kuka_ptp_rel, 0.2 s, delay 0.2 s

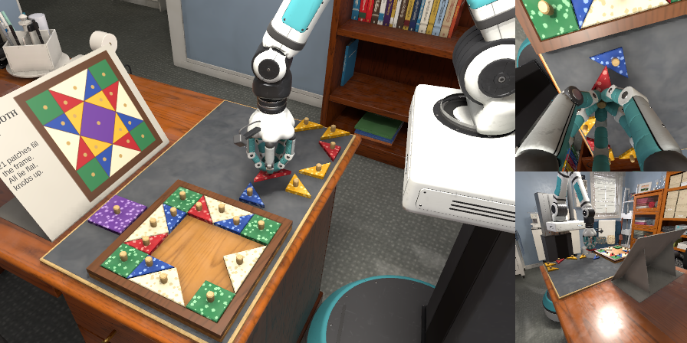R joints -5 22 132 -1 26 83, 440 29 105, -1 -1 -100, 22 -98 1, 8, tips 0 -12 146, 13 -5 147, 7 10 147, -6 9 147, -10 -4 147. Torso joints 686. Base. Camera 241 770 704, 23 -74 -63, -95 -30 1

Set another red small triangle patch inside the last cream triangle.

PTP_REL {A1 -6.57, A2 1.23, A3 -2.37, A4 0.01, A5 1.13, A6 6.56}
GRIP(0.0)
